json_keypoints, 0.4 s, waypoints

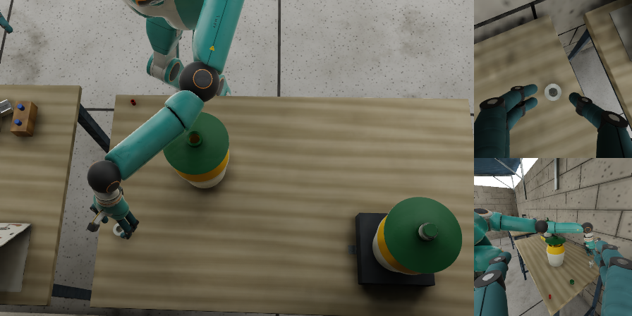R 345 -157 386, 20 98 -7, 98 -19 2, 126, tips 0 -75 146, 12 74 147, -12 74 147. L 707 184 100, 31 -2 -95, -7 -100 0, 48, tips 0 34 146, 12 -32 146, -12 -32 146. Base. Camera 769 611 1318, -27 -17 -95, -41 91 -4
{"right": {"points": [322.0, -274.4, 394.6, 273.7, -142.9, 384.0, 417.0, -171.2, 387.5], "thumb": [0.0, -74.9, 145.6], "index": [11.5, 73.6, 146.7], "middle": [-11.5, 73.6, 146.7]}, "left": {"points": [670.3, 187.1, 214.6, 704.5, 150.3, 100.4, 709.6, 218.5, 100.4], "thumb": [0.0, 33.8, 145.7], "index": [11.5, -31.7, 146.2], "middle": [-11.5, -31.8, 146.5]}, "base": [0.0, 0.0, 0.000]}

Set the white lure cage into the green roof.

{"right": {"points": [321.9, -274.3, 394.6, 273.7, -142.8, 384.0, 417.0, -171.1, 387.5]}, "left": {"points": [671.8, 184.9, 167.8, 706.1, 148.0, 53.6, 711.1, 216.3, 53.6], "thumb": [0.0, 34.0, 145.6], "index": [11.5, -31.8, 146.1], "middle": [-11.5, -32.3, 146.4]}}
